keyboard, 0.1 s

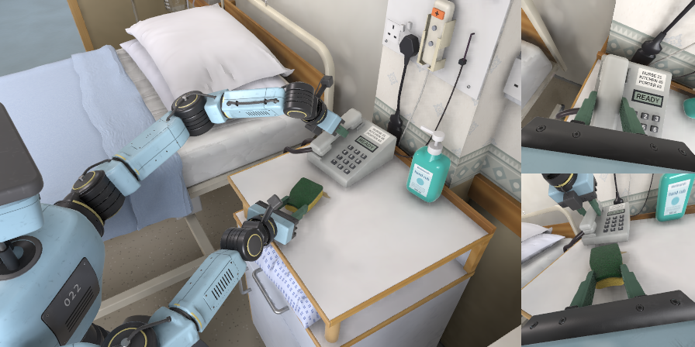R 34 786 711, 57 30 77, 80 1 -60, 44. L 166 730 938, 54 74 40, 61 -1 -79, 40. Camera 812, -4 69 73, 100 6 0

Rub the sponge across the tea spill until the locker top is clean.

R> d9 s6 x1 L> x6
